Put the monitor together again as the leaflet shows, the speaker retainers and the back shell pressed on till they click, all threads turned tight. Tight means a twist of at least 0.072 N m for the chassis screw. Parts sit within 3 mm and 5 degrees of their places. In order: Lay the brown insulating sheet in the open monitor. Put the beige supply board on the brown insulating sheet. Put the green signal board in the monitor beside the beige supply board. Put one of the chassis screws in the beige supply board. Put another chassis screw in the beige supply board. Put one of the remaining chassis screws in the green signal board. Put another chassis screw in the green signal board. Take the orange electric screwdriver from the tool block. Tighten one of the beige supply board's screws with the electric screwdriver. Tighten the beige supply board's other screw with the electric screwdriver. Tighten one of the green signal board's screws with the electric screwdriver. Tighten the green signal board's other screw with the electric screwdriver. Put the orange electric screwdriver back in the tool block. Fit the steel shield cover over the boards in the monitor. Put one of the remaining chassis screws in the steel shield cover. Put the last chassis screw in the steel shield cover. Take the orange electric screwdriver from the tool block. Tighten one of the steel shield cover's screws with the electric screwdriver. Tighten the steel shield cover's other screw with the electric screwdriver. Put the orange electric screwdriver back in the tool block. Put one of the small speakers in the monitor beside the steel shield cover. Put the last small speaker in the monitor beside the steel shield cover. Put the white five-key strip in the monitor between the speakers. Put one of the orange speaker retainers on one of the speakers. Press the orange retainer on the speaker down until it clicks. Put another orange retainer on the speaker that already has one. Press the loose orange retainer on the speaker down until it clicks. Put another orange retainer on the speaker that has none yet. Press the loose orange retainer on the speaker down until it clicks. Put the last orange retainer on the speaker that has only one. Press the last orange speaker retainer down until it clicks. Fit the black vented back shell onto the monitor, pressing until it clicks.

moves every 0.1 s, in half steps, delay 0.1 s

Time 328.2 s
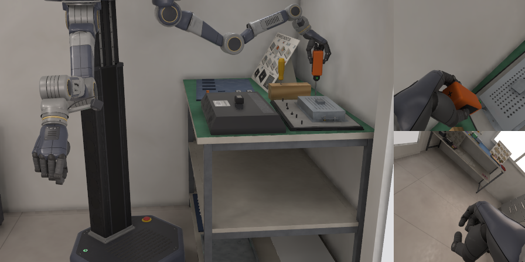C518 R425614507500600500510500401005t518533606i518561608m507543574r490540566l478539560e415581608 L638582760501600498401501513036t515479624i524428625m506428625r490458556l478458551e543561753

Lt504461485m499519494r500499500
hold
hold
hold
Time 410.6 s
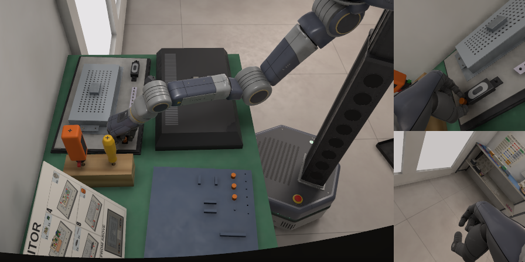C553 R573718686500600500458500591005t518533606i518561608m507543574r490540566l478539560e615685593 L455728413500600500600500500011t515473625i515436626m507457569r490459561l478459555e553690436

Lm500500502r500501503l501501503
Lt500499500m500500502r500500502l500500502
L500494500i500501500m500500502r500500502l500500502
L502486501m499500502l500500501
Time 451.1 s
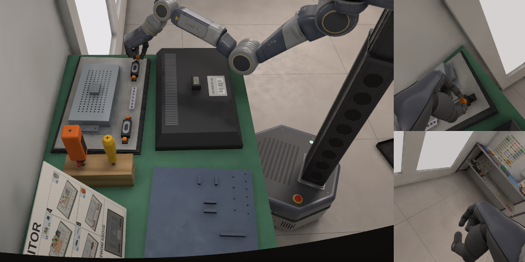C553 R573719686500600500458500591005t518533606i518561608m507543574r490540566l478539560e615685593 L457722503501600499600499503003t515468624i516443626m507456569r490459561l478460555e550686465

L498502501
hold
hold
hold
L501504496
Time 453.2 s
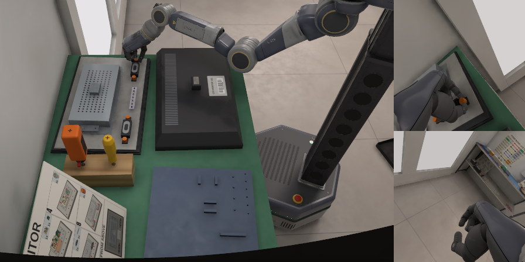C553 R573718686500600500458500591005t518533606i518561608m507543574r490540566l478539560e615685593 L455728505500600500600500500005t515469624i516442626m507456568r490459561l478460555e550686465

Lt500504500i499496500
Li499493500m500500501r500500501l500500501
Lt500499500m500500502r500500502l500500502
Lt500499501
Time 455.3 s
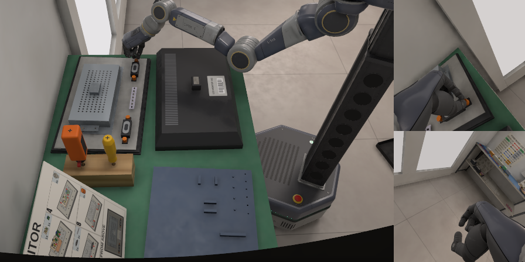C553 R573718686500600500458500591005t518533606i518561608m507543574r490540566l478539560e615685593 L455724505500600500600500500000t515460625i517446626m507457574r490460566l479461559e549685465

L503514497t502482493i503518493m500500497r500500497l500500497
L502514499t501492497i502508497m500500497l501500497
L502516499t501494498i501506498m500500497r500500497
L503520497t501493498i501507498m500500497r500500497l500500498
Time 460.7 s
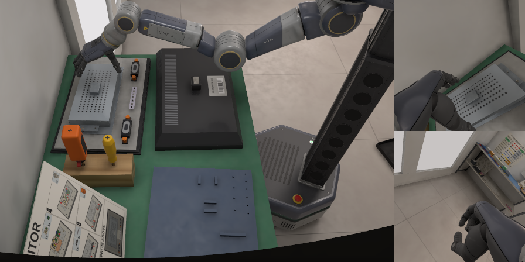C553 R573718686500600500458500591005t518533606i518561608m507543574r490540566l478539560e615686593 L434701460500600500600500501096t515512623i521396625m504393625r487394622l472395602e535670450

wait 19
L516498500t500486502i500508501m500509500r500508500l500506503
L535498501t500482502i500512501m500512500r500512500l500509505
L557500503t500484501m500512500r500512500
L578498505500498500500t500488500m500512500r500512500l501506503e544560491
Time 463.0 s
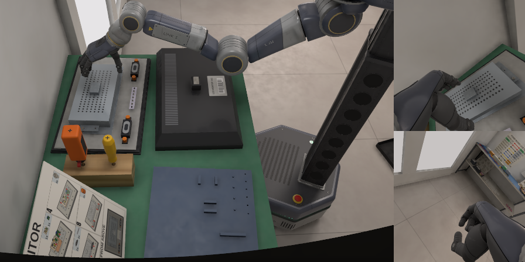C553 R573718686500600500458500591005t518533606i518561608m507543574r490540566l478539560e615686593 L438700460499600500600501501079t515499625i521407627m504403625r487403622l472402606e537674450

L592498507t500489500i500505499m500512500r500512500l501509503
L600498507t500493500i500509499m500512500r500512500l501511502
L602500507501498498500t500495500i500509499m500505500r500505500
L601500509i500503500m500505500r500504500l500506500
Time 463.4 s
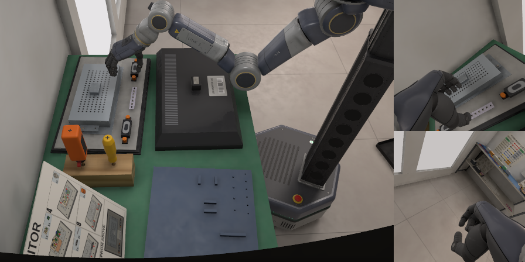C553 R573718686500600500458500591005t518533606i518561608m507543574r490540566l478539560e615686593 L458700462499600500600501502056t515487625i521415625m504417625r487417622l473414609e549688448

L601500509t500501500i500501500m500501500
L604498508t500494500i500504500m500503500
L604498508501498498500t500499500i500503500
L602500507t500494500i500503500m500502500
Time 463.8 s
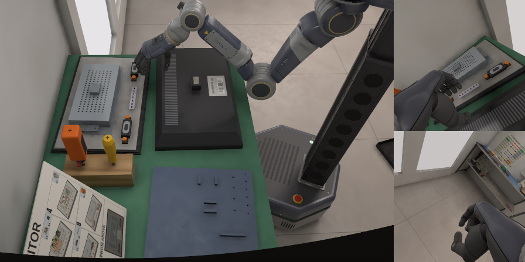C553 R573718686500600500458500591005t518533606i518561608m507543574r490540566l478539560e615685593 L480700464498600500600502503050t515484625i521419625m504420625r487420622l473417609e563698449

L602500507501498496500t500502500m500501500
L600500507
L593500507499498498500
L583504506m500499500
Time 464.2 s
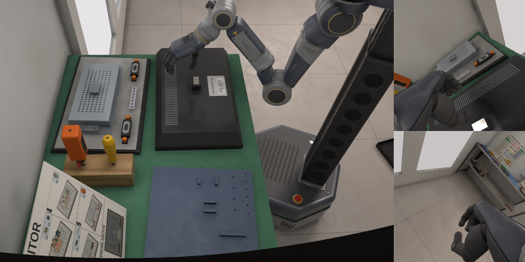C553 R573718686500600500458500591005t518533606i518561608m507543574r490540566l478539560e615685594 L502700466499600500600501505049t515485625i521421625m504421625r487420622l473418609e577704449

L553514504
L525524501
L507518498
hold
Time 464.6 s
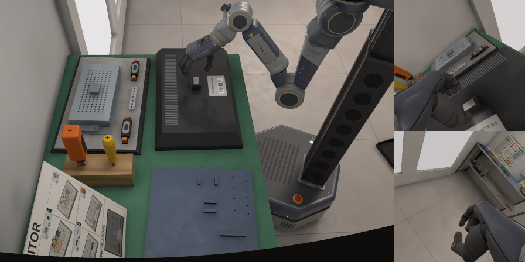C553 R573718686500600500458500591005t518533606i518561608m507543574r490540566l478539560e615685594 L512703467500600500600500505050t515485625i521421625m504420625r487420622l473418609e588707448

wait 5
L501500496
hold
hold
L501500498
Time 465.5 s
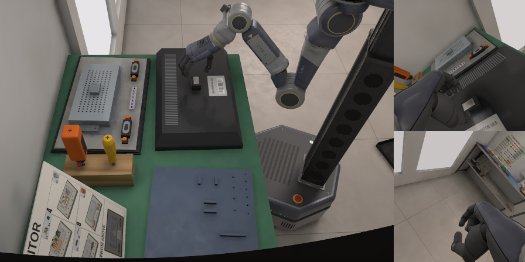C553 R573718686500600500458500591005t518533606i518561608m507543574r490540566l478539560e615685594 L511703467500600500600500505050t515485625i521421625m504420625r487420622l473418609e588707448

hold
L501506498
L501516496
L501528496502498501500
L501538496
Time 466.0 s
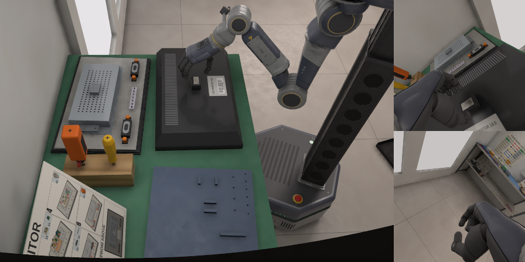C553 R573718686500600500458500591005t518533606i518561608m507543574r490540566l478539560e615685594 L511706467500600500600500505050t515485625i521421625m504420625r487420622l473418609e590707448

L503540497
L503536497
L501528498
L501524498
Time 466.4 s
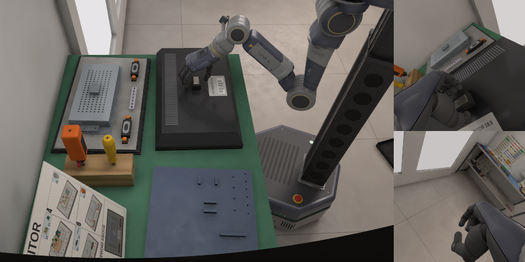C553 R573718686500600500458500591005t518533606i518561608m507543574r490540566l478539560e615685594 L512714467500600500600500506050t515485625i521421625m504420625r487420622l473418609e597708447

L501518498
hold
hold
Lt500496500i500504500m500504500r500504500l500505500
Lt500495500i500505500m500505500r500505500l500506500
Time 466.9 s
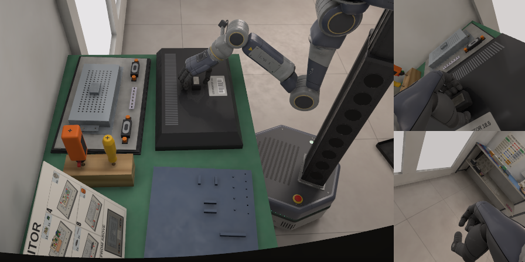C553 R573718686500600500458500591005t518533606i518561608m507543574r490540566l478539560e615685594 L511717467500600500600500506050t515485625i521421625m504420625r487420622l473418609e600708447

Li500505500m500505500r500505500
Lt500496500i500505500m500505500r500505500l500506500
Lt500496500i500505500m500505500r500505500l500505500
Lt500496500i500505500m500505500r500505500l500505500
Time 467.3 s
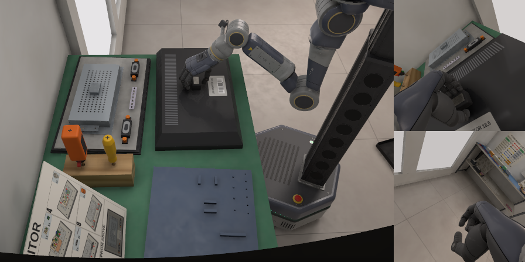C553 R573718686500600500458500591005t518533606i518561608m507543574r490540566l478539560e615685594 L511717467500600500600500506039t515480625i521427625m504426625r487425622l473424609e600708447

Lt500495500i500505500m500505500r500505500l500505500
Lt500495500i500505500m500505500r500505500l500505500
Lt500495500i500501500m500505500r500505500l500505500
Lt500495498i500502499m500501499r500501500l500504500
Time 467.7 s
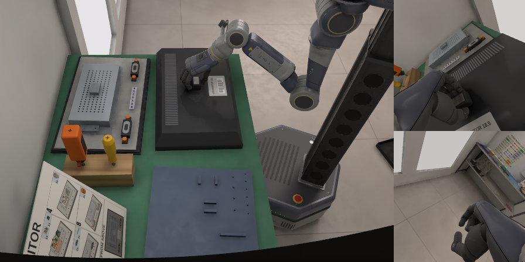C553 R573718686500600500458500591005t518533606i518561608m507543574r490540566l478539560e615685594 L511717467500600500600500506030t515476625i521432626m504431626r487431622l473431609e600708447

Lt501487496i500506498m500502498r500502499
L503500497t501480494i500510497m500504498r500503499
Lm500505498
Li499510498m500506499
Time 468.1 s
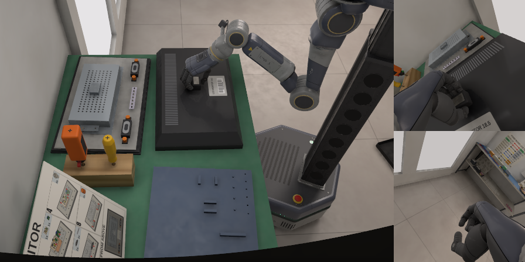C553 R573718686500600500458500591005t518533606i518561608m507543574r490540566l478539560e615685594 L511717467500600500600500506028t515475624i521432625m504432625r487432622l472435609e600708447

hold
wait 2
L503484497
L501468498
L490452497
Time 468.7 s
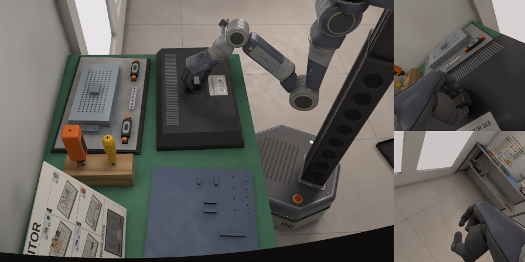C553 R573718686500600500458500591005t518533606i518561608m507543574r490540566l478539560e615685594 L512715466500600500600500506027t515474624i521432625m504432626r487432622l472435609e600708447

L480440497
L458434495
L436436493500502500500
L418450490
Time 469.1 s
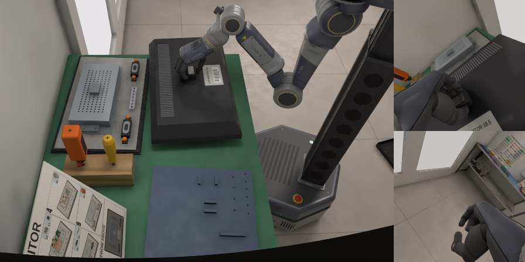C553 R573718686500600500458500591005t518533606i518561608m507543574r490540566l478539560e615685594 L505703466500600500600500506027t516474624i521432626m504432626r487433622l472435609e586707448

L408464489500502500500
L404478488
L403486490499502502500
L401492489e438464493
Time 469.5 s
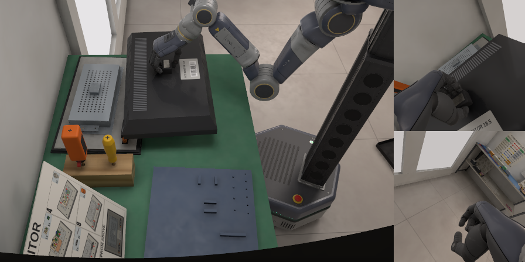C553 R572718686500600500458500591005t518533606i518561608m507543574r490540566l478539560e615685593 L484697464501600500600499504027t516474624i521432626m504432626r487433622l472435609e566700450

L401496489501502502500
L402498487501502502500
L401496489499502502500
L401496489
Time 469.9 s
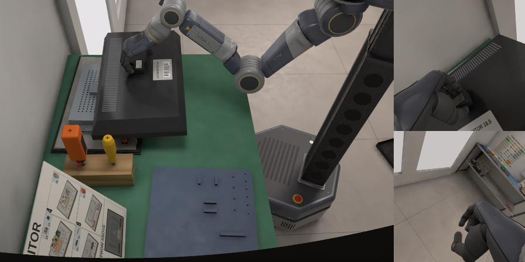C553 R573718686500600500458500591005t518533606i518561608m507543574r490540566l478539560e615686593 L462697462501600500600499503027t516474624i521432626m504432626r487433622l472435609e552691449

L403496490499502504500
L410496490t499482495i500511497m501505498r501504499
L417494492501502502500
L438496493
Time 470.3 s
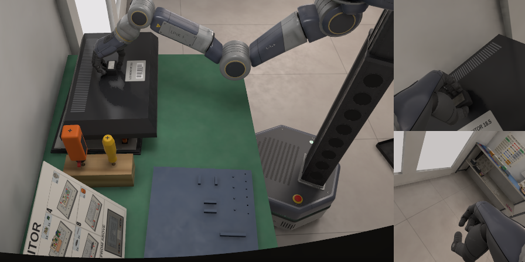C553 R572718686500600500458500591005t518533606i518561608m507543574r490540566l478539560e615686593 L441697460501600500600499501027t516474624i521432626m504432626r487433622l472435609e540677449

L460496495
L484496498499500504500
hold
L502496501
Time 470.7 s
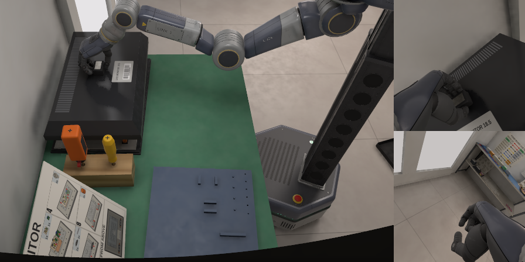C553 R572718686500600500458500591005t518533606i518561608m507543574r490540566l478539560e615686593 L434697459500600500600500501027t516474624i521433625m504432625r488433622l472435609e534668449

hold
hold
hold
hold
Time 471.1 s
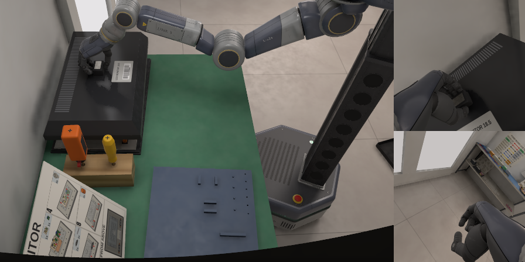C553 R573718686500600500458500591005t518533606i518561608m507543574r490540566l478539560e615686593 L433697460500600500600500501027t516474624i521433625m504432625r488433622l472435609e534668449

hold
L504494499
hold
hold
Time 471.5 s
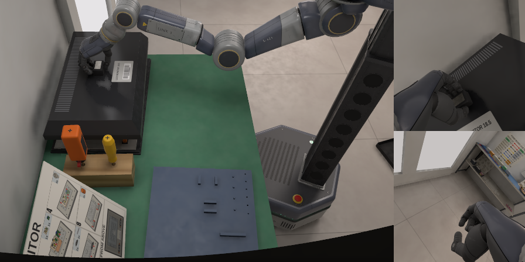C553 R573718686500600500458500591005t518533606i518561608m507543574r490540566l478539560e615686593 L433697460500600500600500501027t516474624i521433625m504432625r488433622l472435609e534668449

hold
L504508499500502500500
L504520501499504502500
L504530501499504502500
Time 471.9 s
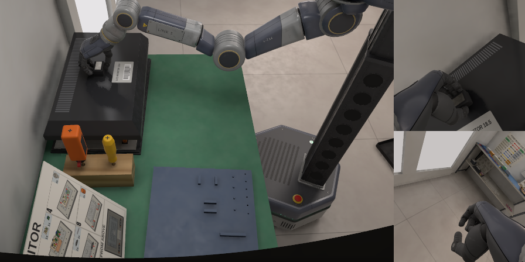C553 R573718686500600500458500591005t518533606i518561608m507543574r490540566l478539560e615686593 L434699460500600500600500500027t516475624i521433625m504432625r488433622l472435609e534669449

L504534501499504502500
L504536499
L504534499
L502528499
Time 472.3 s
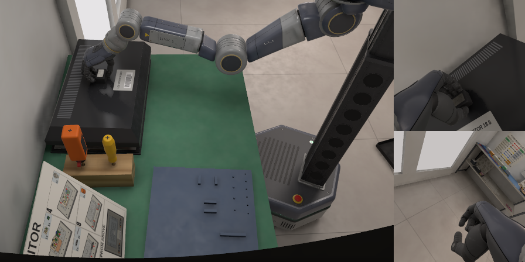C553 R573718686500600500458500591005t518533606i518561608m507543574r490540566l478539560e615686593 L434707460499600499600501497027t516475624i521433625m504432625r488433622l472435609e536672449

L502524499
L502514499
hold
hold
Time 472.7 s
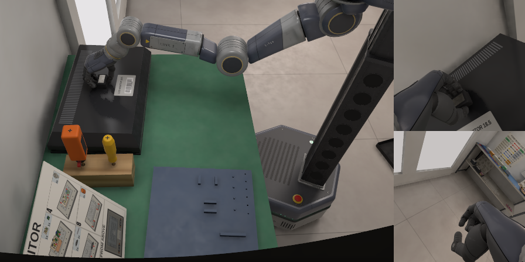C553 R573718686500600500458500591005t518533606i518561608m507543574r490540566l478539560e615686593 L434712460499600499600501497027t516475624i521433625m504432625r488433622l472435609e537674449

hold
L504496499
L504500499
L502504499
L502504499
